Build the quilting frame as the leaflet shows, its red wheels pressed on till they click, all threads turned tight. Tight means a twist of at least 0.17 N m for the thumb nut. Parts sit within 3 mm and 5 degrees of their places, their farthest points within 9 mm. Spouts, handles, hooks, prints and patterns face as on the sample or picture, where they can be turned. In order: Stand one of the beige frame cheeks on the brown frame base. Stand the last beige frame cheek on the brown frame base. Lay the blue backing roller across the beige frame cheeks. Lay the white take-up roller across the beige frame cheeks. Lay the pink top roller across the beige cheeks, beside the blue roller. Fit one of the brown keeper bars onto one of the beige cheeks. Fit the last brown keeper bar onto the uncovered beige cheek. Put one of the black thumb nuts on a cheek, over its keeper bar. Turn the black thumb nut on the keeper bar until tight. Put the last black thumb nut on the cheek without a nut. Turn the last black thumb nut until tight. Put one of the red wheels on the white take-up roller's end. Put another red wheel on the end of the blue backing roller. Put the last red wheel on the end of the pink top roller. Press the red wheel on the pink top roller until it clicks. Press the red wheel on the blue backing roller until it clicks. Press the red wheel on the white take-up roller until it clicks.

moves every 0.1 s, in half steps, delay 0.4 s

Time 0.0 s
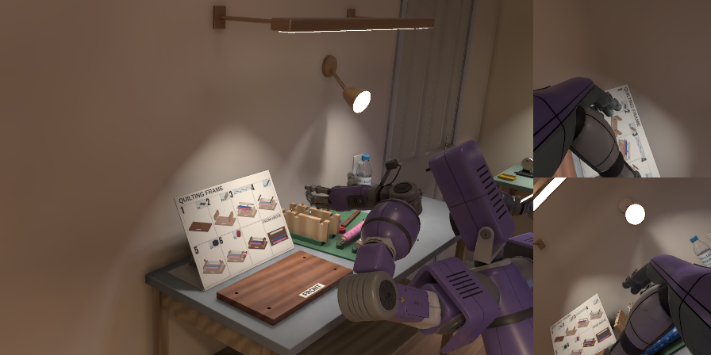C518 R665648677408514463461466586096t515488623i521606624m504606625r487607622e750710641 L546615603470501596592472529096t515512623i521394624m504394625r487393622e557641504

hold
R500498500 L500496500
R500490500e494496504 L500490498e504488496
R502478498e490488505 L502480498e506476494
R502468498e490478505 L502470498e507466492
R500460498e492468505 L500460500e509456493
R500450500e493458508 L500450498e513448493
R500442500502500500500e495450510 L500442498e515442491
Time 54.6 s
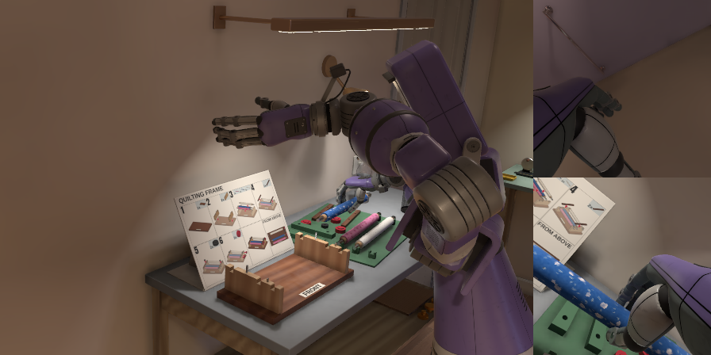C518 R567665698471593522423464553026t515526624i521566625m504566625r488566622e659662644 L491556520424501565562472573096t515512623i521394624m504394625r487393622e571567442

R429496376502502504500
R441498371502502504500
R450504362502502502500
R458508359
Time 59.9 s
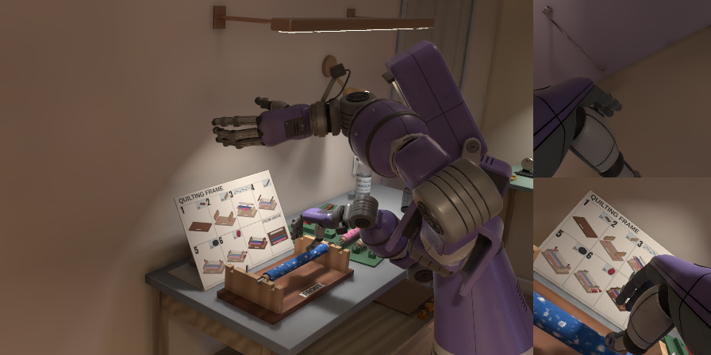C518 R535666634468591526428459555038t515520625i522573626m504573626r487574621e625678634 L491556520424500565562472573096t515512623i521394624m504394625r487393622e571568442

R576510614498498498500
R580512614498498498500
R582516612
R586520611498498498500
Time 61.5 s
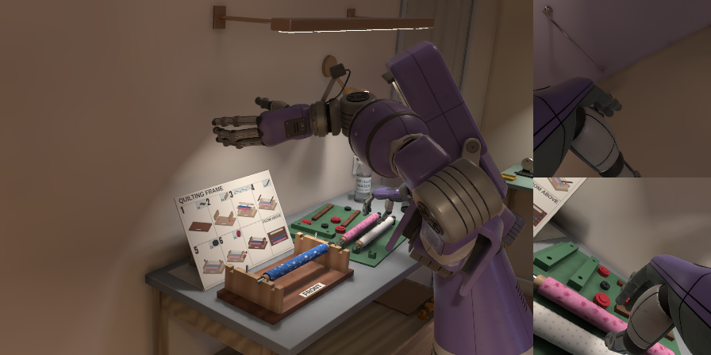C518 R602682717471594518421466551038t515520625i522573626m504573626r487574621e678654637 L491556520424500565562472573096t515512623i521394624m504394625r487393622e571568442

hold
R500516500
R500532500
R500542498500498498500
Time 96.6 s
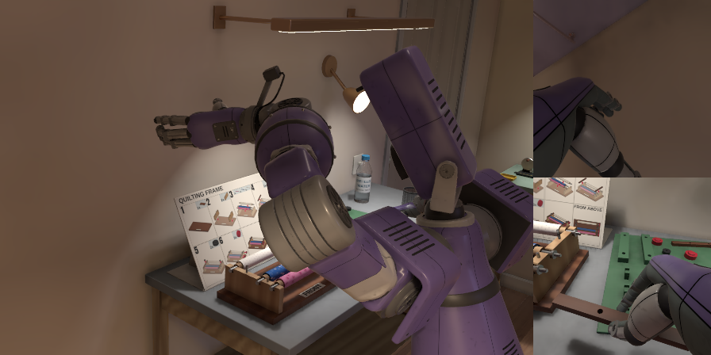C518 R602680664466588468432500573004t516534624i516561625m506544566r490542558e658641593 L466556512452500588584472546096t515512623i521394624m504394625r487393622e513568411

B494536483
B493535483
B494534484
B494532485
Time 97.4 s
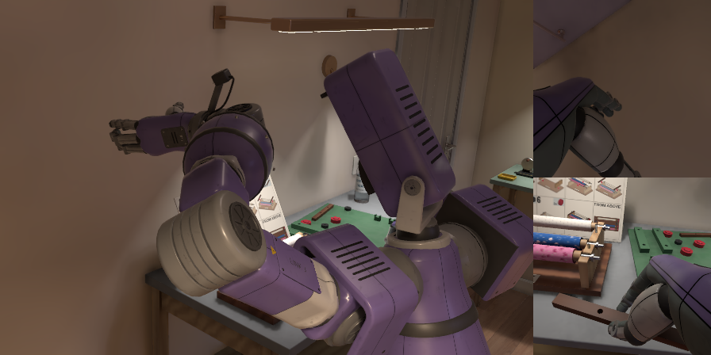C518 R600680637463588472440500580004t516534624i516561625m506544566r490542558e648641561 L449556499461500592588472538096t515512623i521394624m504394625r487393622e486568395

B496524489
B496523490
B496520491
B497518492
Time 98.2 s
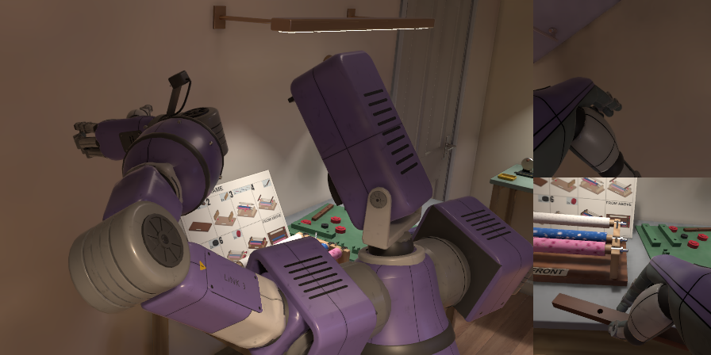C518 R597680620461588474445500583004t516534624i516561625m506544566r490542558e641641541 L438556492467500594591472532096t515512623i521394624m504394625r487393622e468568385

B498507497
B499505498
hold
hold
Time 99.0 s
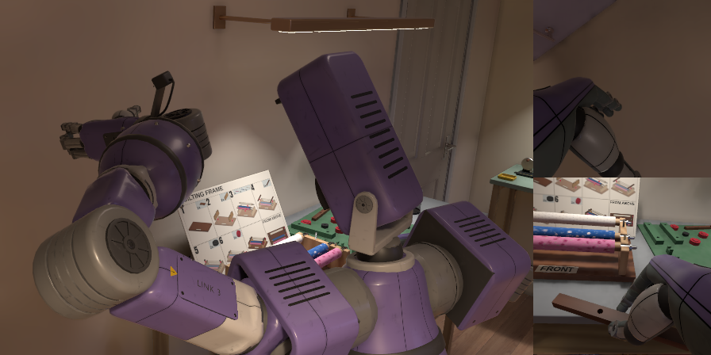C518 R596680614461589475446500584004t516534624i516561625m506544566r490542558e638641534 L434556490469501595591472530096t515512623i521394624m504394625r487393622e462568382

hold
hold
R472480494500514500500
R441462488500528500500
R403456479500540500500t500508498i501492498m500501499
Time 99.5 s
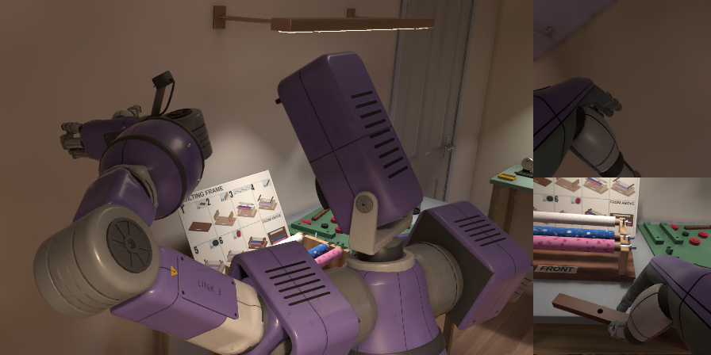C518 R596680615461588475446500584004t516534624i516561625m506544566r490542558e638641534 L434556490469501595591472530096t515512623i521394624m504394625r487393622e462568382

R378462473498546500500t500510497i501491497m500501498r500500499
R362470468498550502500t500511497i502489497r500501498
R360474467500550504500t501512496i502488496m500500498
R362478470500552504500t501514496i502487496
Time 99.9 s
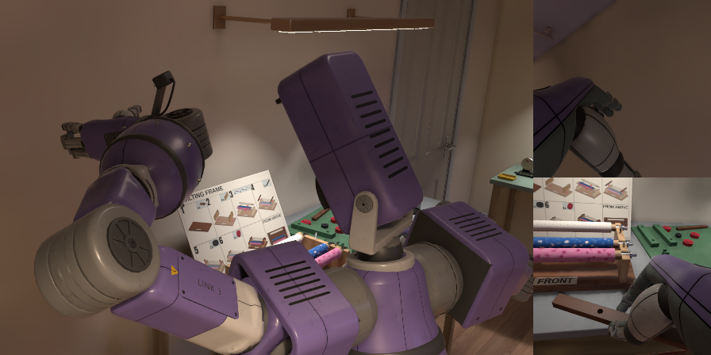C518 R586674613458589481461501592004t516534624i515562625m506544566r490542558e643638531 L434556490469500595591472530096t515512623i521394624m504394625r487393622e462568382

R360480471500552502500t501515495i502485495r500500499
R362482474500552502500
R360484473500552502500
R362486474500552502500
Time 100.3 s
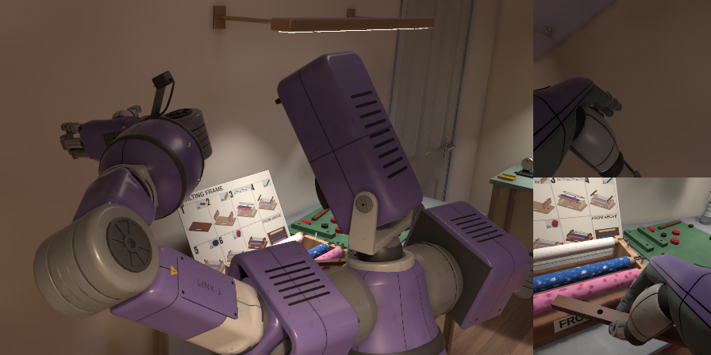C518 R557669606453588496495502600004t516534624i516561625m506545563r490543556e637641535 L434556490469501595591472530096t515512623i521394624m504394625r487393622e462567383

R360492471500552500500
R356498469500552500500
R364504472500550500500
R393510476500540500500
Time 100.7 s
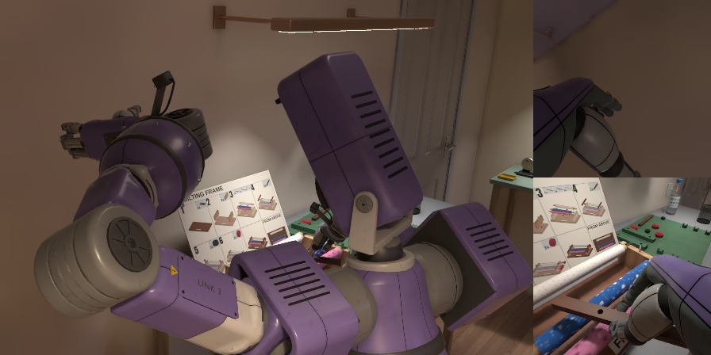C518 R529666602454588513531502595004t516534624i515561625m506545563r490543556e607654543 L434556490469501595591472530096t515512623i521394624m504394625r487393622e462567383

R431516483500526498500
R471514492500514500500
Rt501510497i502489497
R502502502500500500500t501506498i501493498
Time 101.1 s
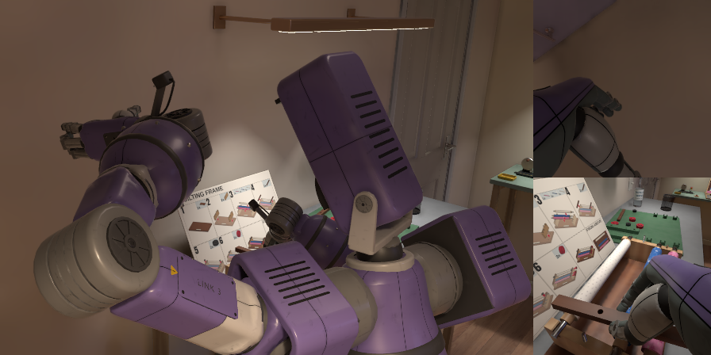C518 R502666596460588527560503580003t516534624i515561625m506545563r490543556e572655543 L434556490469501595591472530096t515512623i521394624m504394625r487393622e462567382

Rm500500501r500500501
hold
R504504498r500499502
R506506496502500498500
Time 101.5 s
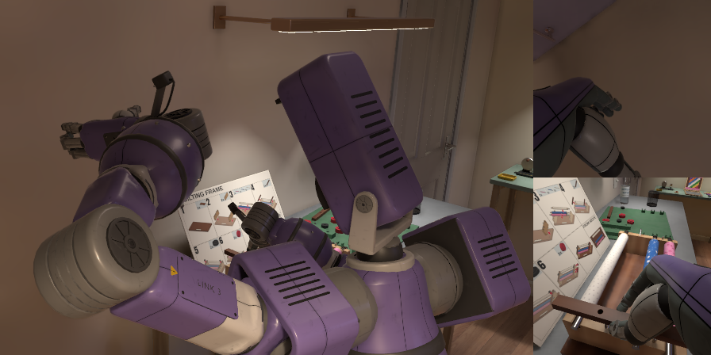C518 R499668595462588530565502576004t516534624i516562626m506545563r490543556e567655541 L434556490469501595591472530096t515512623i521394624m504394625r487393622e462568382

R508508497
R508508499502502498500e510500503
R506508500
R502506500
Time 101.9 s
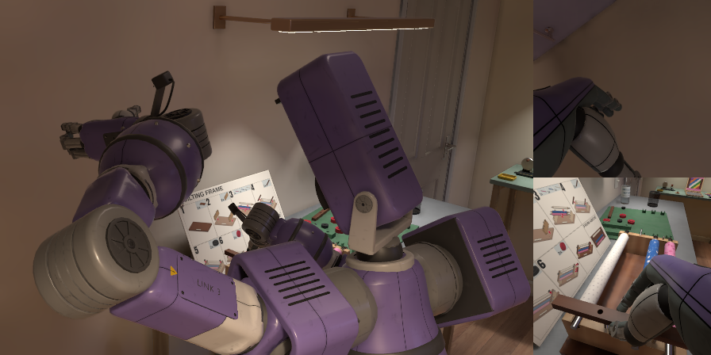C518 R499668595463588530565502576004t516533624i515561625m506545564r490542558e567655541 L434556490469501595591472530096t515512623i521394624m504394625r487393622e462568382

R500508498
R500508498
R500508500
R500510500
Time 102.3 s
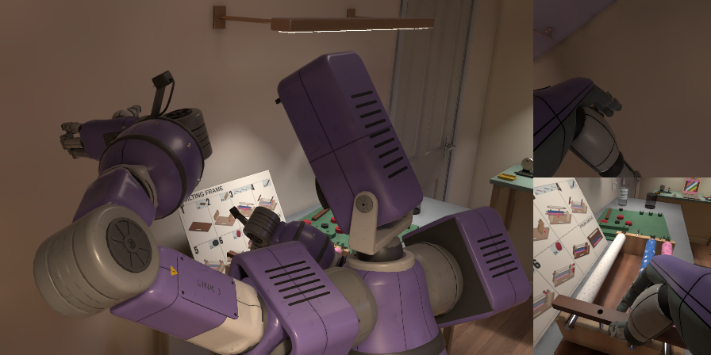C518 R501670595464588531566500575004t516533624i515561625m506545564r490542558e569655541 L434556490469500595591472530096t515512623i521394624m504394625r487393622e462568382

R500512500
R500512500
R500512500
R500512500
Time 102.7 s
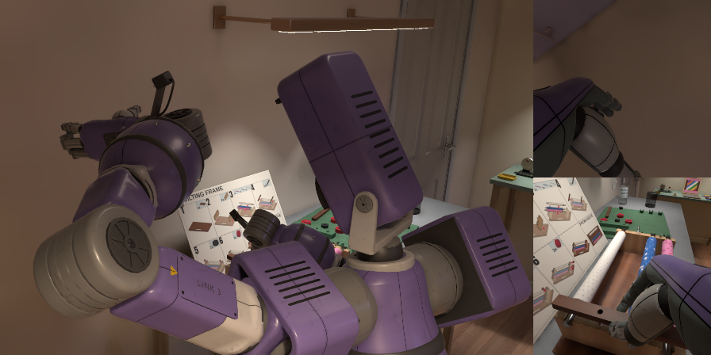C518 R501672595464588531566500575004t516533624i515561625m506545564r490542558e569656541 L434556490469501595591472530096t515512623i521394624m504394625r487393622e462568382

R500512500
R500512500
R500510500
R500506500
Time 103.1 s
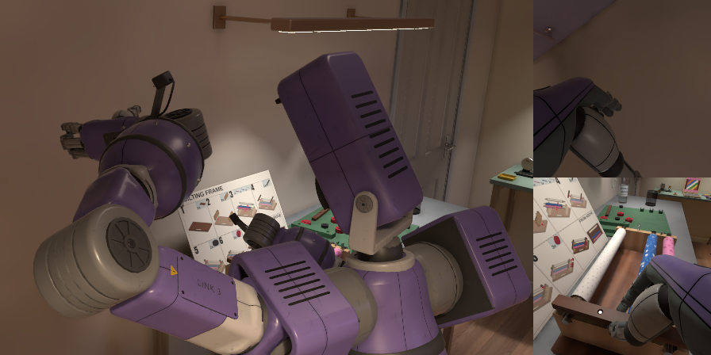C518 R501674595464588531566500575004t516533624i515561625m506545564r490542558e569657540 L434556490469501595591472530096t515512623i521394624m504394625r487393622e462568382

hold
hold
Rt501504499i501496499m500500501
Rt500501500i500499500m500500501
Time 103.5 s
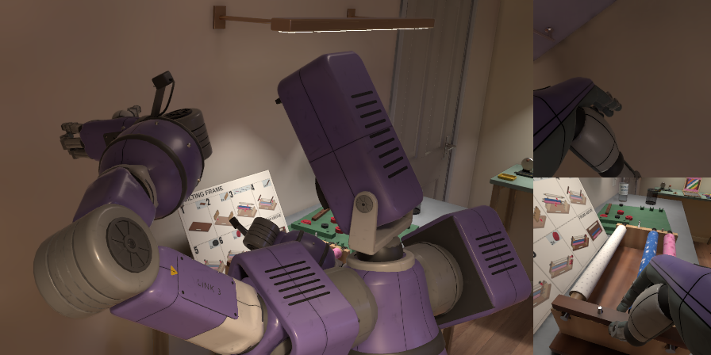C518 R501676595464588531566500575004t516533624i515561625m506545564r490542558e570658540 L434556490469501595591472530096t515512623i521394624m504394625r487393622e462568382

Rt500499500i500501500m500500499
Rt500499500i500501500m500500499
Rt500498500i500502500
Rt500497500i500503500
Rt500495500i500505500m500500502r500499502
Rm500500504r500499505
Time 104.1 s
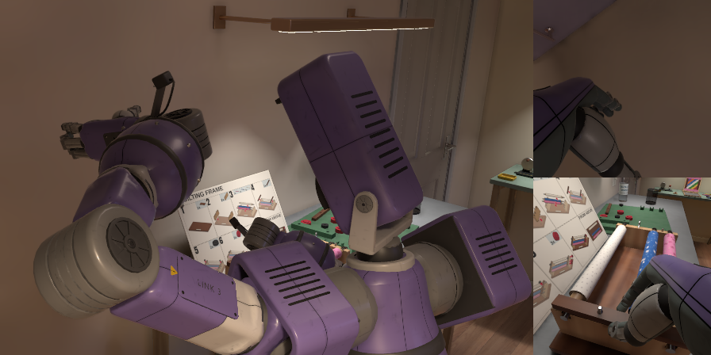C518 R501676595464588531566500575007t516532625i516563626m507545564r490542558e570658540 L434556490469501595591472530096t515512623i521394624m504394625r487393622e462568382

Rt499497500m500500506r500499506
Rm500500506r500499505
Rm500500503
Rm500500502r500500502
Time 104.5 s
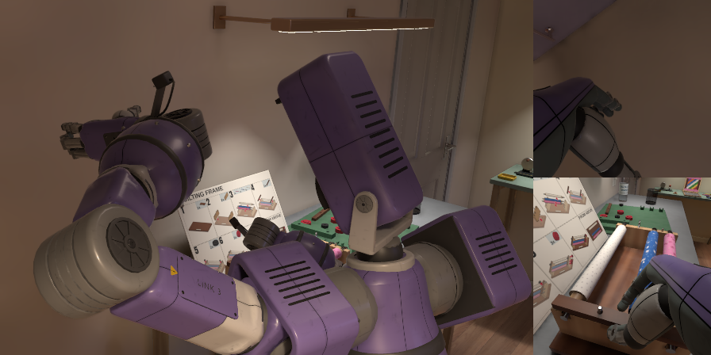C518 R501676595464588531566500575014t516527625i516568626m507544566r490541560e570658540 L434556490469501595591472530096t515512623i521394624m504394625r487393622e462568382

Rm500500502
hold
Rm500500502
R502496498
R507482492
R513468489m500500501
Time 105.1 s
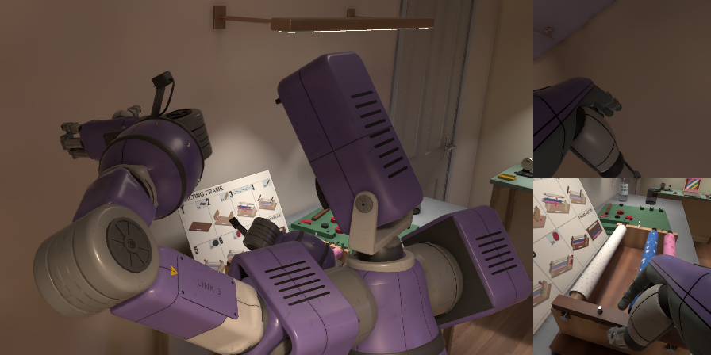C518 R501676595464588531566500575015t515526625i516568626m507544572r490540566e570658540 L434556490469501595591472530096t515512623i521394624m504394625r487393622e462568382

R515460487
R515468489
R508482495
R502494498500500498500
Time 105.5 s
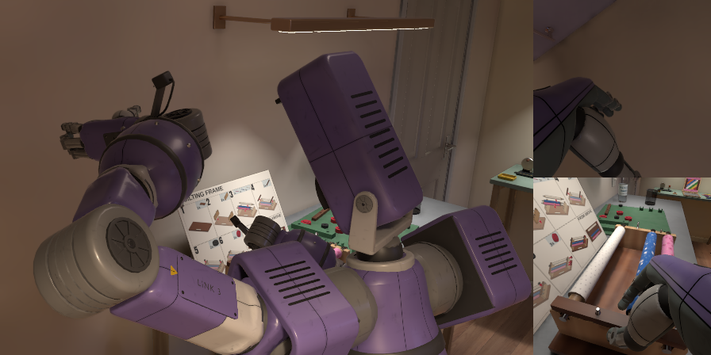C518 R502673594464588531566500575015t515526625i516568626m507544574r490540566e570658540 L434556490469501595591472530096t515512623i521394624m504394625r487393622e462568382

hold
hold
Rt500499500i499501500
Rt500493501i500508501m499501506r500499503
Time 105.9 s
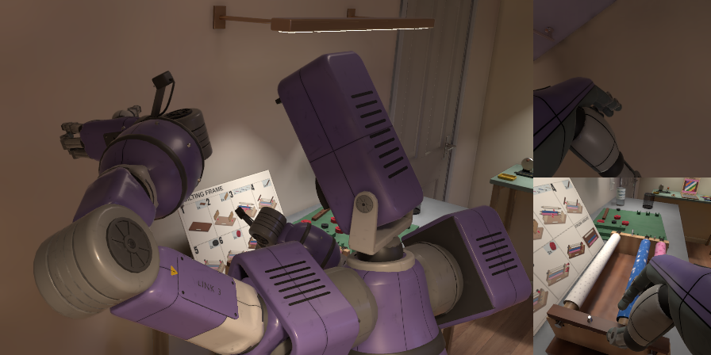C518 R504668592464588531566500575015t515526625i516568626m507544574r490540566e571657541 L434556490469501595591472530096t515512623i521394624m504394625r487393622e462568382

Rt500480502i500519502m498507528r500497519
Rt500470500i503530500m497533546r498519546
Rt500470497i504527497m497556540r497552551
Ri505516496m500545521r498565531
Rm501527503r500546507
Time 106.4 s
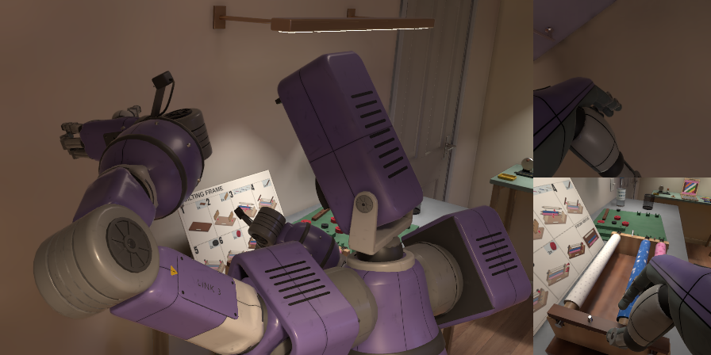C518 R504668592464588531566500575022t515522625i515574627m506544579r490539569e571657541 L434556490469501595591472530096t515512623i521394624m504394625r487393622e462568382

Rm501513500r500520498
Rr500507499
R510490505500494498500t500504501i500498500m500493500r500496500
R529468518498482494500t500509502i500493500m500489500r500488500
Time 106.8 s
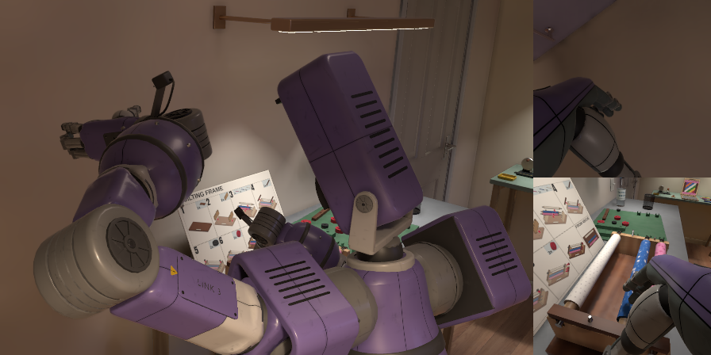C518 R504668592464588531566500575095t515489623i520603625m504596626r487595623e571657541 L434556490469501595591472530096t515512623i521394624m504394625r487393622e462568382

R555448536499470488500t500514501i501493499m500489499e564468535
R584440554499458482500t500513501i501494499m500489500r500489500e593458541
R603444566498452480500t500510499i500492499m500488500r500488500e614454535
R615450571498448478500t500510499i500489499m500488500r500489500
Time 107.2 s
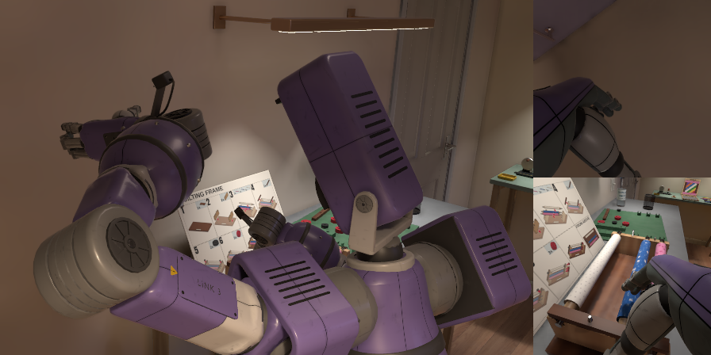C518 R505667593464588530563499577093t515490624i520598627m504599626r488602622e574656543 L434556490469501595591472530096t515512623i521394624m504394625r487393622e462568382

R615458571498448478500t500510500i500489500m500488500r500488500
R617468573498448478500t500511500i500488500m500488500r500488500
R607478568499452480500t500511500i500488500m500488500r500488500
R580496550499464486500t500510500i500488500m500495500r500495500
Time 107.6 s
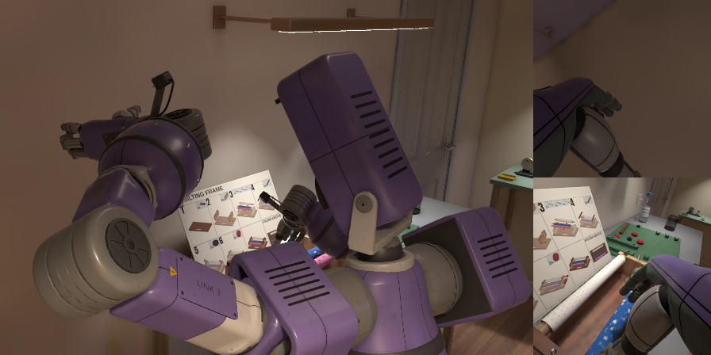C518 R523656604469593519537494593065t515506624i521588625m504585625r488586622e595647550 L434556490469500595591472530096t515512623i521394624m504394625r487393622e462568382

R550508530501476490500t500509500i500495500m500496500r500495500
R521510512t500503500i500496500
Ri500499500m500499500
Rt501503499i500496499m500498499
